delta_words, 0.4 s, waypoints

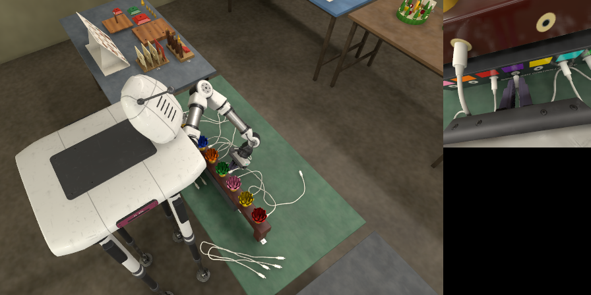R 11 1404 817, -57 73 -39, -56 0 83, 9. Base. Camera 2248, -2 82 57, 100 2 0

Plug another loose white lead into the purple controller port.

R left 12 near 8 tipaway 0 close 9 B500500500
